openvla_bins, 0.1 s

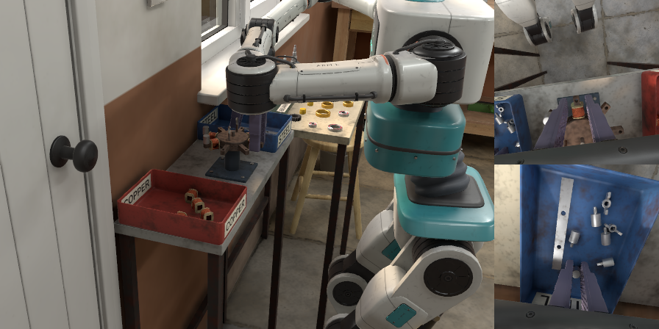R -34 -108 1549, -23 85 48, -29 42 -86, 14. L 24 -51 1309, -3 90 44, -30 42 -86, 32. Base. Camera 619, 4 -90 -44

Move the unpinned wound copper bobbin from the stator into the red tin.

128 128 128 128 128 128 59 128 128 128 128 128 128 0 128 128 128
